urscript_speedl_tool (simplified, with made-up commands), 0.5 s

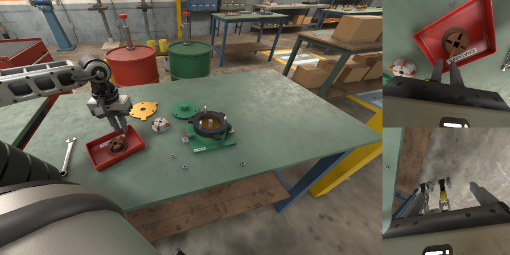R 347 204 47, 0 100 0, 83 0 -56, 110. L -245 366 388, 1 100 0, -100 1 0, 18. Base. Head 34 43. Camera 1271, 0 68 73, 100 0 0

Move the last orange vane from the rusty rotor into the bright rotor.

right: speedl(in_tool([0.000, 0.000, 0.000, 0.00, 0.00, 0.00]), a=5)
right: rq_move(0)
left: speedl(in_tool([0.011, 0.012, 0.013, -0.01, -0.01, 0.19]), a=5)
left: rq_move(214)
set_base([0.000, 0.000, 0.000])
set_head([0.00, 0.00])
